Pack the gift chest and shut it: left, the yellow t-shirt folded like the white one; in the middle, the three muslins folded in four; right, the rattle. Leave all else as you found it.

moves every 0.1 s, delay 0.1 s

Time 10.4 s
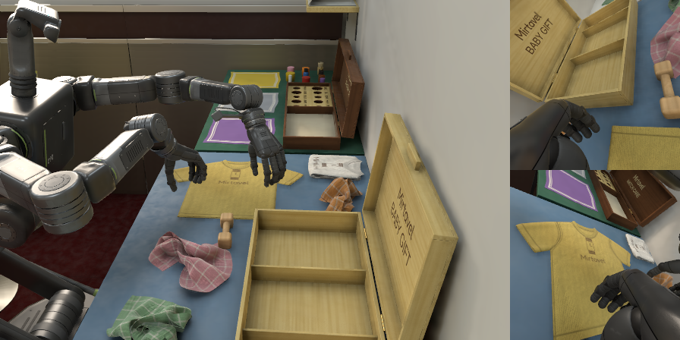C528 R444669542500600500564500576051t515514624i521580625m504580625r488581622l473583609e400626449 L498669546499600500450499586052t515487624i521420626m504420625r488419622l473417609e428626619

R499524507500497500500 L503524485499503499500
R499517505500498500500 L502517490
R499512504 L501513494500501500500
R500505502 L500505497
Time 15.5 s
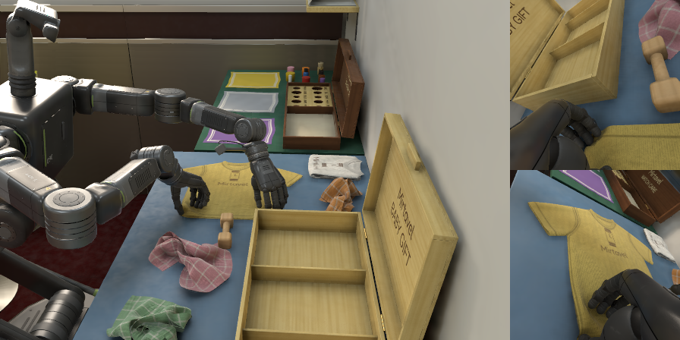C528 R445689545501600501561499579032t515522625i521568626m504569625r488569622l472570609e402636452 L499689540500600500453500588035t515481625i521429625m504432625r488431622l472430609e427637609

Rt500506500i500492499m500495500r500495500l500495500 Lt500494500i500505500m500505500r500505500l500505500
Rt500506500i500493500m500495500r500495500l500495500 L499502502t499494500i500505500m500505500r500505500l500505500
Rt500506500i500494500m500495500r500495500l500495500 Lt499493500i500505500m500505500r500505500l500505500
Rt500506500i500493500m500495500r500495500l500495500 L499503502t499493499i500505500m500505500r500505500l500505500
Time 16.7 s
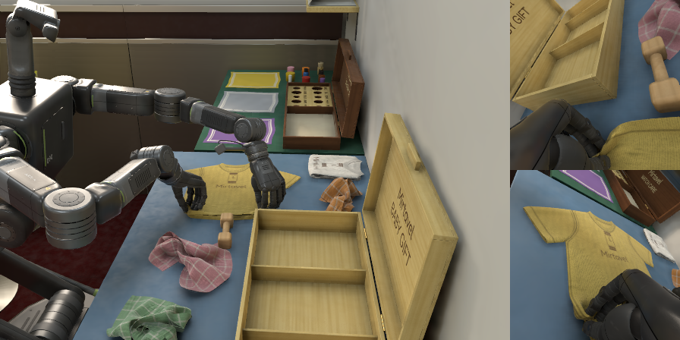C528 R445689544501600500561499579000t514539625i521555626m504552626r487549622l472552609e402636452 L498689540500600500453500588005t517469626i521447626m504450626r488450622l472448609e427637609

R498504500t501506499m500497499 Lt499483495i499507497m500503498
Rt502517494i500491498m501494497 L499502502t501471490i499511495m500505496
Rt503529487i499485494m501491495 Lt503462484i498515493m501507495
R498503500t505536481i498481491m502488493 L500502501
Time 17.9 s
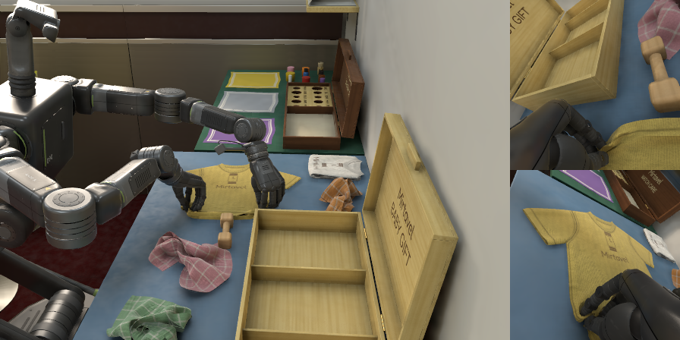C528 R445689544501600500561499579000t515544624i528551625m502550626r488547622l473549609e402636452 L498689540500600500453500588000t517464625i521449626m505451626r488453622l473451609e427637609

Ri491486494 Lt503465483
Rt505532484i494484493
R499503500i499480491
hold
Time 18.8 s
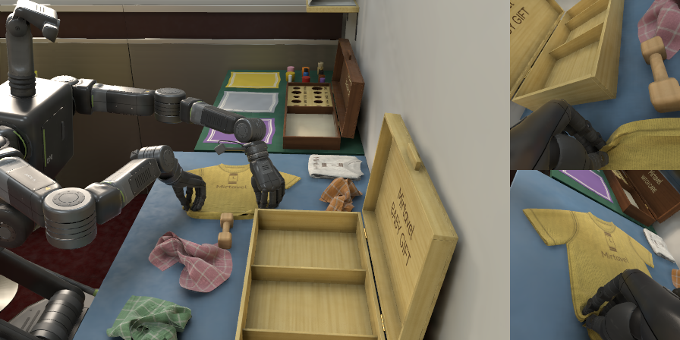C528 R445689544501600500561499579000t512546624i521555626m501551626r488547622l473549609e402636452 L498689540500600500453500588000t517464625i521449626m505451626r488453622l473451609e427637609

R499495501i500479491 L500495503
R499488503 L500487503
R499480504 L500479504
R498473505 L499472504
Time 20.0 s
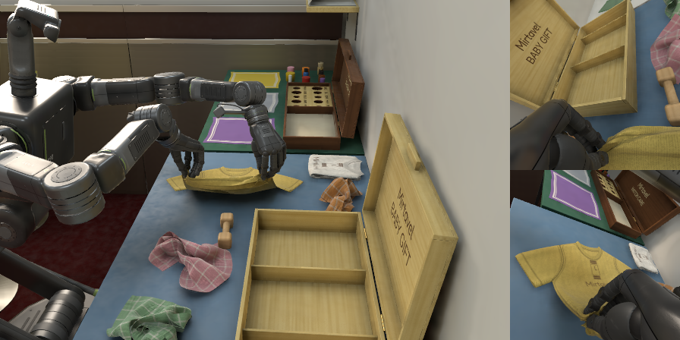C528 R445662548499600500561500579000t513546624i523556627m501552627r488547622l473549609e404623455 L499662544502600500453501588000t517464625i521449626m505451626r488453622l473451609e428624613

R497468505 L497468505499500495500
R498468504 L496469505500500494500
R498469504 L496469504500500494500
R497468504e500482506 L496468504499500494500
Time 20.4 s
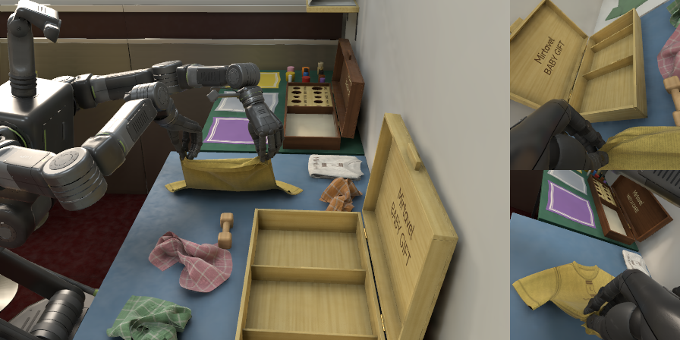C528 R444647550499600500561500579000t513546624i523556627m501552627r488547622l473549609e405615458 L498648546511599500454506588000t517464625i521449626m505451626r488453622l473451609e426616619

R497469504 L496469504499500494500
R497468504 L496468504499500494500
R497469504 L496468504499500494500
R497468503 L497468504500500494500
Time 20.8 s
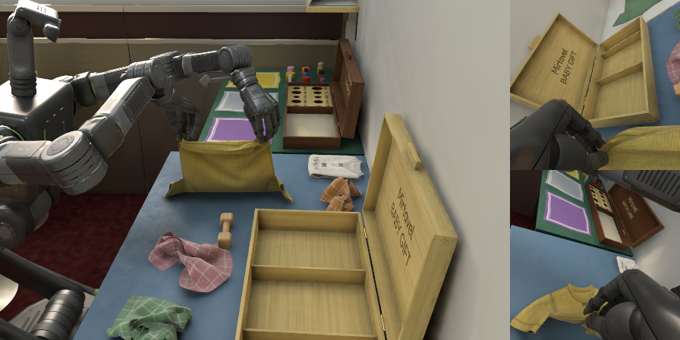C528 R443634552499600500561500579000t513546624i523556627m501552627r488547622l473549609e405608461 L497634548519598498454511588000t517464625i521449626m505451626r488453622l473451609e425610623

R497469503 L496469503500500494500e495484503
R497469503 L495469503499501494500e496484503
R496469503 L496469504499500494500
R497472503 L496472503499500494500
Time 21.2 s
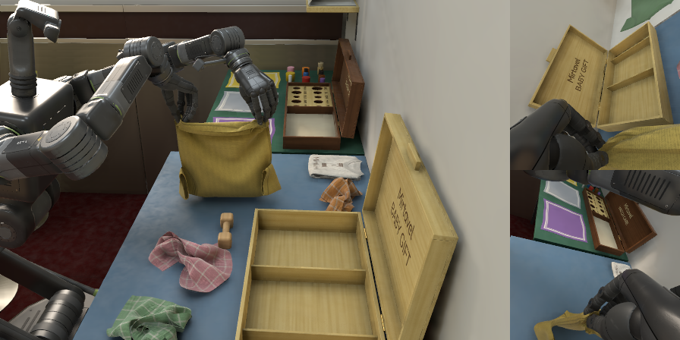C528 R442623552499600500561500579000t513546624i523556627m501552627r488547622l473549609e405603464 L496623549527596498456514588000t517464625i521449626m505451626r488453622l473451609e423605624

R497477503 L496477502500500495500
R498483502 L497483502500500496500
R498488501 L498488501
R498493500
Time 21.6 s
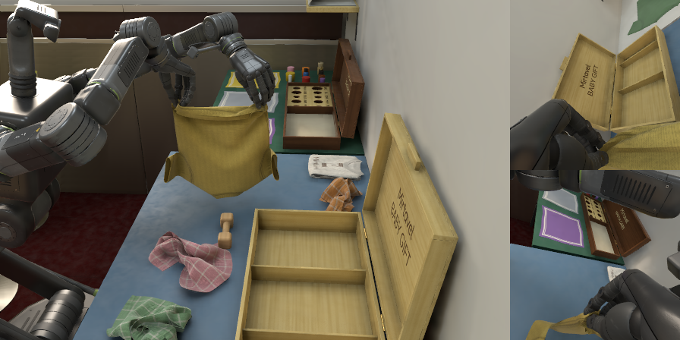C528 R441613554499600500561500579000t513546624i523556627m501552627r488547622l473549609e405598467 L495613550534594497457518588000t517464625i521449626m505451626r488453622l473451609e422601626

L499497500
R499499500
hold
L499499500500500499500
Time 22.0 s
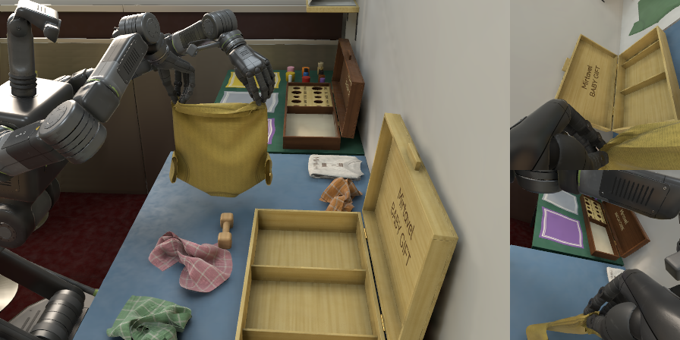C528 R441612553499600500561500579000t513546624i523556627m501552627r488547622l473549609e405598467 L496612550534594497457518588000t517464625i521449626m505451626r488453622l473451609e422600625

hold
hold
hold
hold
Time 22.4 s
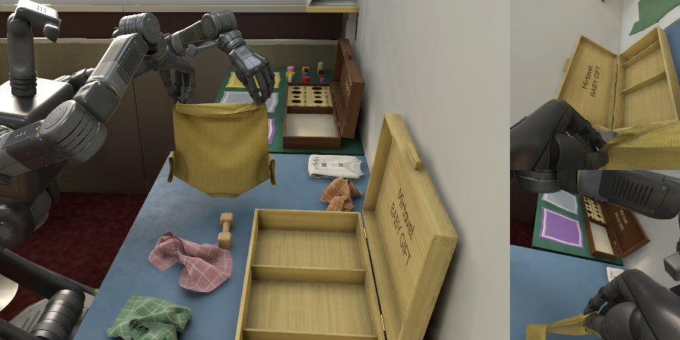C528 R441612553499600500561500579000t513546624i523556627m501552627r488547622l473549609e405598467 L496612550535594497457519588000t517464625i521449626m505451626r488453622l473451609e422600625

hold
R498499500
hold
hold
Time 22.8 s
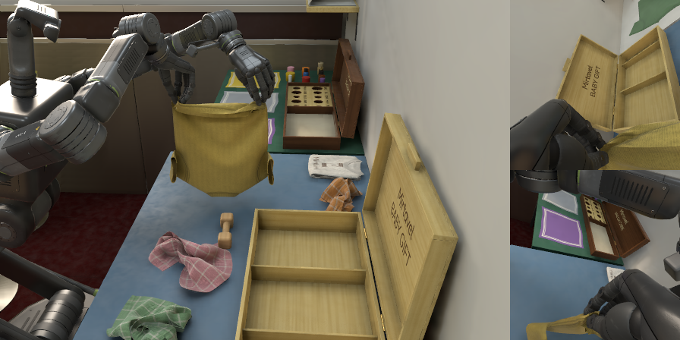C528 R441612553499600500561500579000t513546624i523556627m501552627r488547622l473549609e405598467 L496612550535594497457519588000t517464625i521449626m505451626r488453622l473451609e422600626

hold
hold
hold
hold
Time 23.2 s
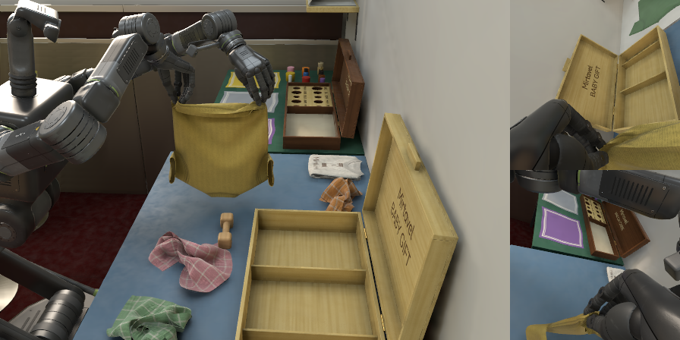C528 R441612553499600500561500579000t513546624i523556627m501552627r488547622l473549609e404598467 L496612550535594497457519588000t517464625i521449626m505451626r488453622l473451609e422600626

hold
hold
hold
hold
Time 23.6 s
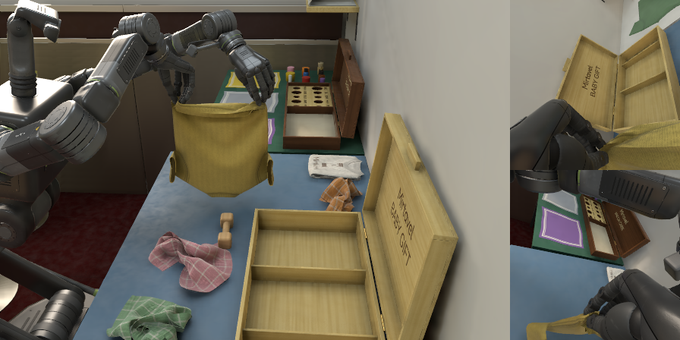C528 R441612553499600500561500579000t513546624i523556627m501552627r488547622l473549609e404598467 L496612550535594497457519588000t517464625i521449626m505451626r488453622l473451609e422600626

hold
hold
hold
hold
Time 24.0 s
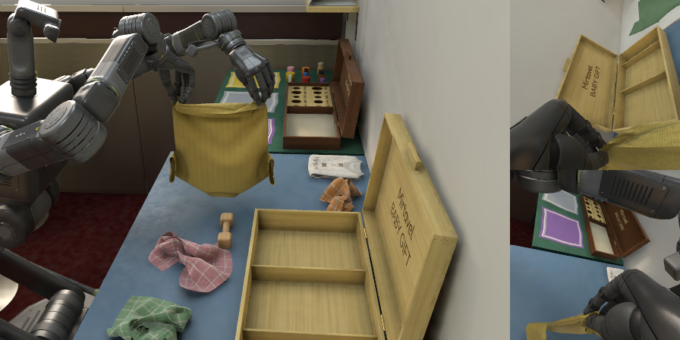C528 R441612553499600500561500579000t513546624i523556627m501552627r488547622l473549609e404598467 L496612550535594497457519588000t517464625i521449626m505451626r488453622l473451609e422600626

hold
hold
hold
hold
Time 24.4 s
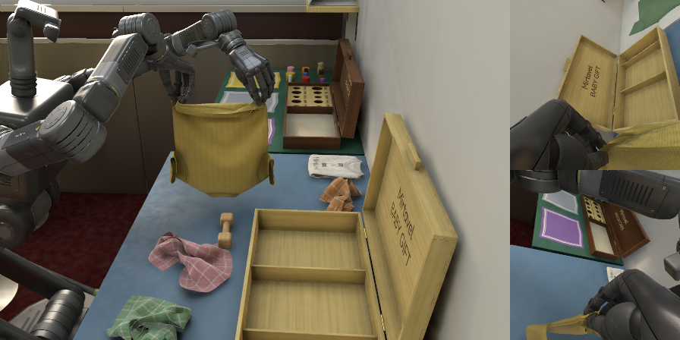C528 R441612553499600500561500579000t513546624i523556627m501552627r488547622l473549609e404598467 L496612550535594497457519588000t517464625i521449626m505451626r488453622l473451609e422600625

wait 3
R498500495 L498500496
R498502490 L497502490500500499500
R497505484499499499500 L496505483500500498500
R497507481e492506483 L496508481
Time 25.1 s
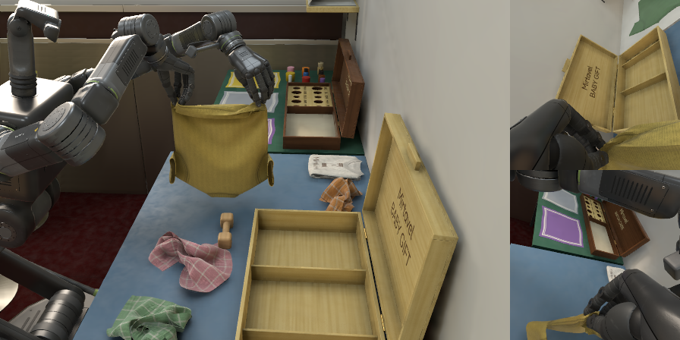C528 R441613551499600500561500579000t513546624i523556627m501552627r488547622l473549609e403599464 L495613547535593497457519588000t517464625i521449626m505451626r488453622l473451609e422601624

R498511486 L497511486
R500514496 L499514495499500500500e502505501
R501519508 L501518508499500502500
R502521517 L503521518500500505500
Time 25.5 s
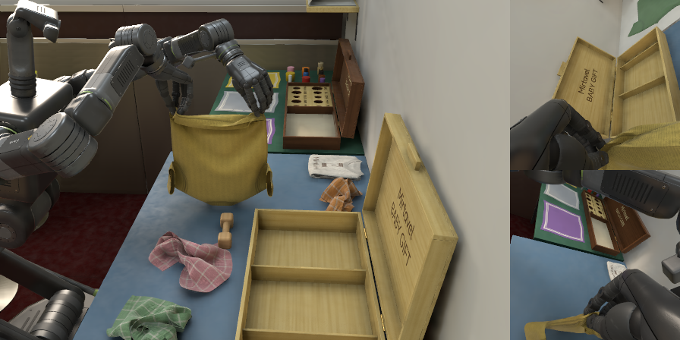C528 R441618546500600499561500579000t513546624i523556627m501552627r488547622l473549609e402602460 L495618542536593497457520588000t517464625i521449626m505451626r488453622l473451609e423603624

R503523524500500500500 L504523524501500507500
R504523525 L505522525501500507500
R503522525 L505522524500500506500
R502521522 L504521522500500506500
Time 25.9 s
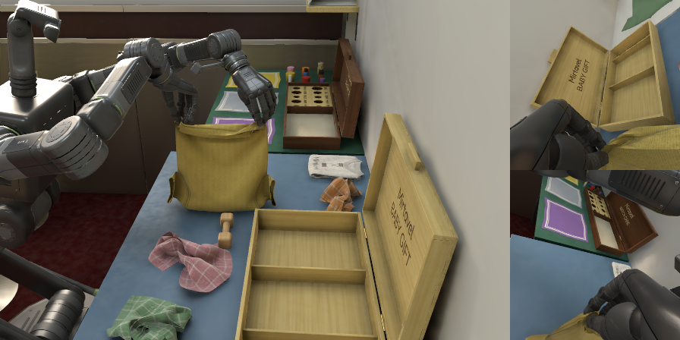C528 R443628555500600499561501579000t513546624i523556627m501552627r488547622l473549609e407605466 L497628551527596498455515588000t517464625i521449626m505451626r488453622l473451609e424609629

R502521521 L503520522500500505500
R502521521499500500500 L503520522499500505500
R502520522498500500500 L503519521498501505500
R503519522498500500500 L503520521498501505500e500512510
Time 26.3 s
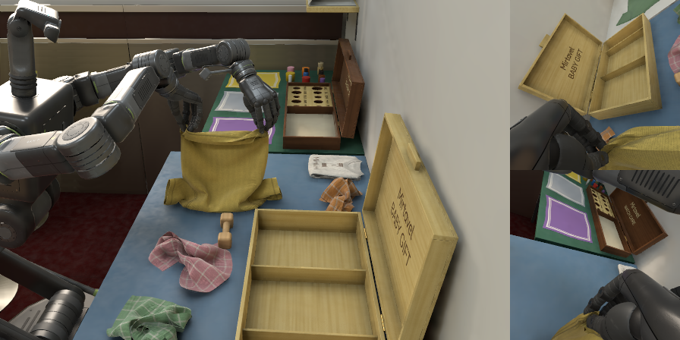C528 R444638564500600498561502579000t513546624i523556627m501552627r488547622l473549609e411608473 L498638561519598496454512588000t517464625i521449626m505451626r488453622l473451609e424615635

R503520522498500500500 L503520522497500505500
R502519521498500500500 L503518522497500505500
R501517519498500500500 L503516520497500504500
R501513516498500500500 L502513516497500503500
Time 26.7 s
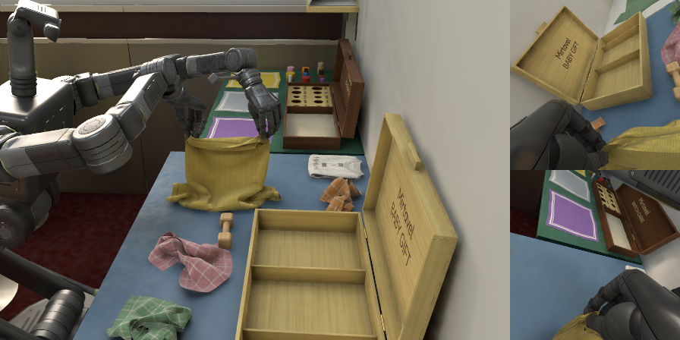C528 R446646574499600495561505579000t513546624i523556627m501552627r488547622l473549609e415610482 L500646570512599492454513588000t517464625i521449626m505451626r488453622l473451609e423620640

R500509511 L501510511498500502500
R500506507499500499500 L500506507499501502500
R500503503 L499502503
L499499500500500500500
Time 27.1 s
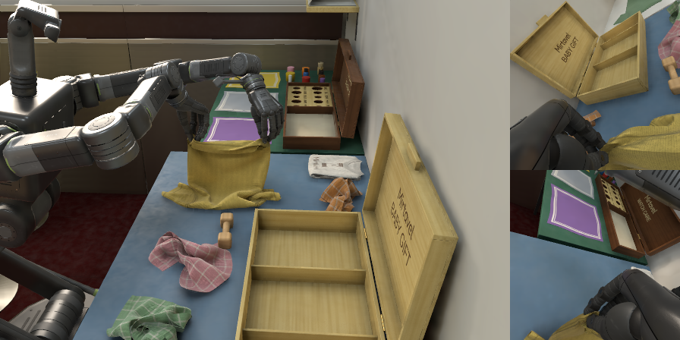C528 R446650578499600493561506579000t513546624i523556627m501552627r488547622l473549609e416611485 L500650574509599489454514588000t517464625i521449626m505451626r488453622l473451609e423623641

hold
R498498499
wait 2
R499498499 L499499499
R499498498 L499499498
hold
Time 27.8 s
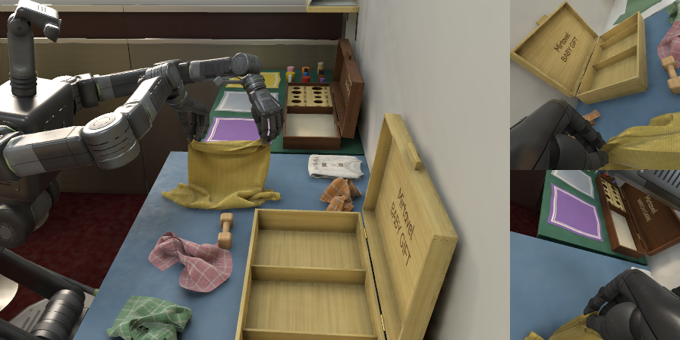C528 R446650578500600493561506579000t513546624i523556627m501552627r488547622l473549609e416611486 L500650574509599489454514588000t517464625i521449626m505451626r488453622l473451609e423623641

hold
hold
R498496498 L498495498
R498492497501500500500 L498492496501500499500
R497486494502501500500 L497486494502500497500
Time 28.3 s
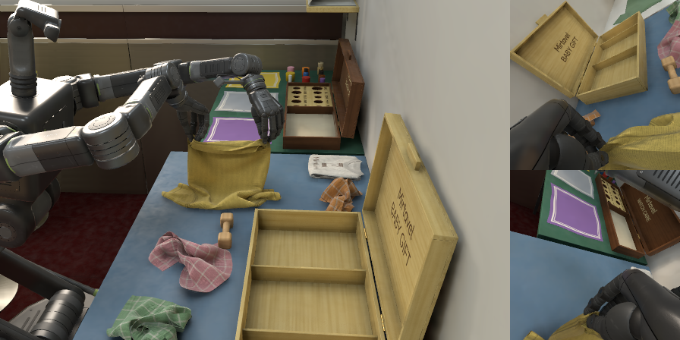C528 R446649578500600493561506579000t513546624i523556627m501552627r488547622l473549609e416610485 L500650574509599489454514588000t517464625i521449626m505451626r488453622l473451609e423622641

R497483492502501500500 L496483492503500496500
R497479490502500500500e495491491 L496478490503499496500
R496476489503500500500 L496476488503499495500
R496474488503500500500 L495474487503500495500
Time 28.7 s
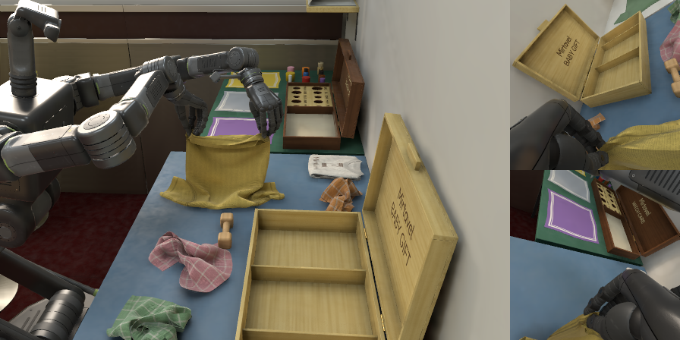C528 R446642575500600496561503579000t513546624i523556627m501552627r488547622l473549609e414607481 L500642571514599493454513588000t517464625i521449626m505451626r488453622l473451609e423617639

R496475487502500500500 L495474487503500495500e499482491
R496475487502500500500 L495475487502500495500
R495475487 L495475487502500494500
R495476487 L495476487501500494500
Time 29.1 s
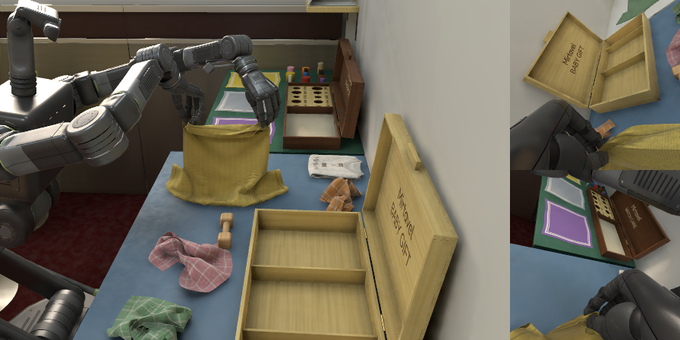C528 R444632570500600499561501579000t513546624i523556627m501552627r488547622l473549609e411604476 L498632566522598497455513588000t517464625i521449626m505451626r488453622l473451609e423611636

R495475487 L495474486500500494500
R495474487 L494473486499500494500
R495472486 L494471486499500494500
R494471485 L494472486499500493500
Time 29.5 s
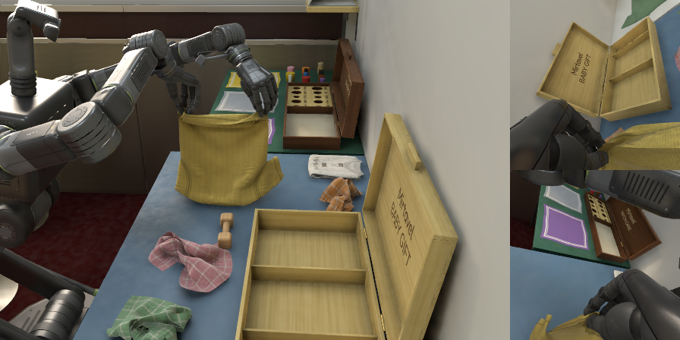C528 R443622564500600499561501579000t513546624i523556627m501552627r488547622l473549609e408599474 L497621560530595497456517588000t517464625i521449626m505451626r488453622l473451609e422606634

R494473485e496494497 L494474485499500493500e497485492
R495477485e492492492 L494478484500500494500
R495482483 L494482484500500495500
R495489481 L494489482499500496500
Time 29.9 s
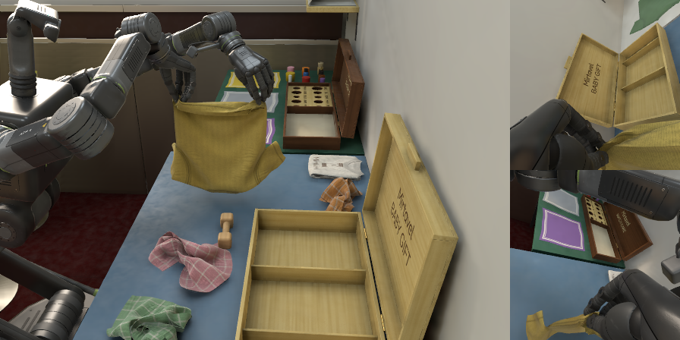C528 R441612559500600499561501579000t513546624i523556627m501552627r488547622l473549609e406597471 L495612554537593496458520588000t517464625i521449626m505451626r488453622l473451609e421601631

R494495480 L494495479499500497500
R494499477 L495500477500500497500
R493500475 L494501475
R494502476 L494501477500500498500
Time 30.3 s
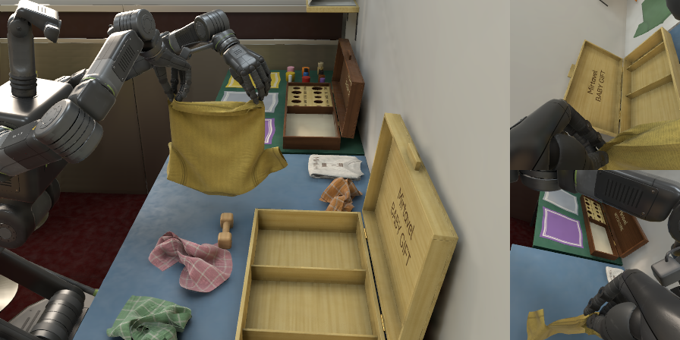C528 R439610549500600500561500579000t513546624i523556627m501552627r488547622l473549609e402598463 L493610544542591496459523588000t517464625i521449626m505451626r488453622l473451609e421599625

R494502480 L495501479
R496502485 L496501485
R497501490 L497501490
R498500496
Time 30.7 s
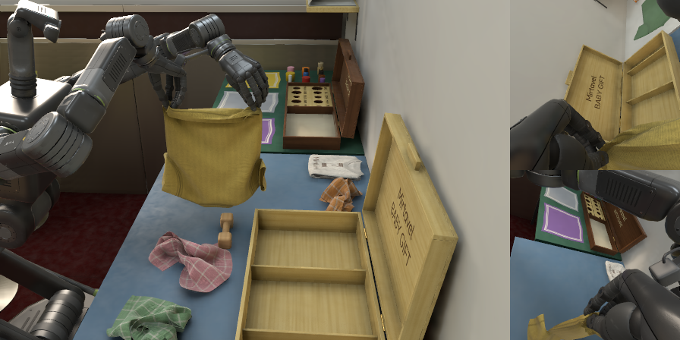C528 R438611541500600500561500579000t513546624i523556627m501552627r488547622l473549609e400600458 L492611537543590496459523588000t517464625i521449626m505451626r488453622l473451609e422599621

L499500500
hold
hold
hold
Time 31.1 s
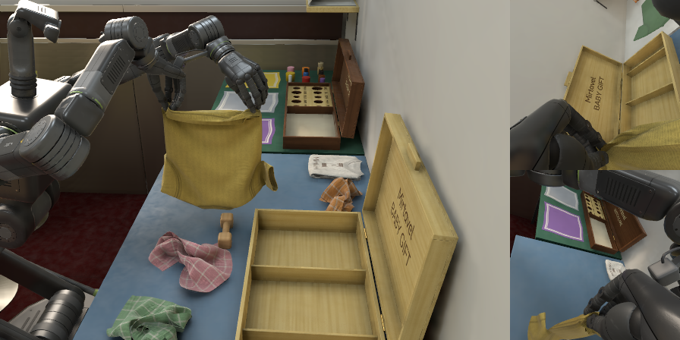C528 R437611540500600499561501579000t513546624i523556627m501552627r488547622l473549609e399601457 L492611535543590496459524588000t517464625i521449626m505451626r488453622l473451609e422599620

hold
hold
hold
R499499502 L499499502
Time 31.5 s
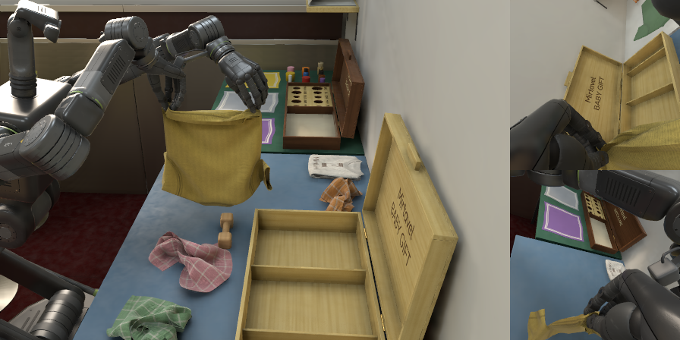C528 R437611540500600499561501579000t513546624i523556627m501552627r488547622l473549609e399601457 L492611535543590496459524588000t517464625i521449626m505451626r488453622l473451609e422599620

hold
hold
hold
R498499501
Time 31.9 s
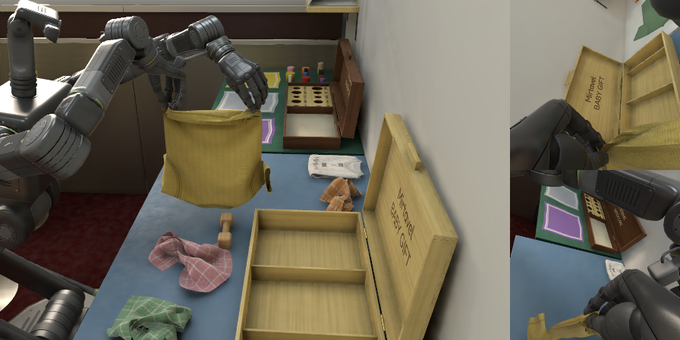C528 R438611540500600499561501579000t513546624i523556627m501552627r488547622l473549609e399600457 L492611536543590496459524588000t517464625i521449626m505451626r488453622l473451609e422599620

hold
hold
hold
R499499501
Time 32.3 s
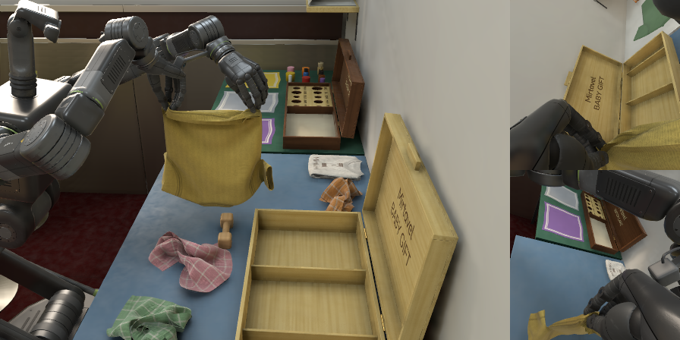C528 R437611540500600499561501579000t513546624i523556627m501552627r488547622l473549609e399600457 L492611536543590496459524588000t517464625i521449626m505451626r488453622l473451609e422599620

hold
hold
hold
hold
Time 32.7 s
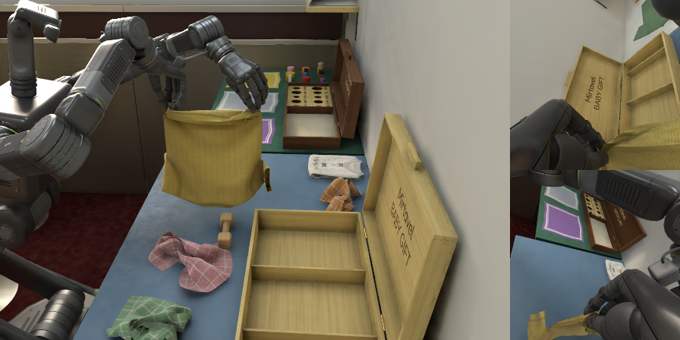C528 R438611540500600499561501579000t513546624i523556627m501552627r488547622l473549609e399600457 L492611536543590496459524588000t517464625i521449626m505451626r488453622l473451609e422599620

hold
hold
hold
hold
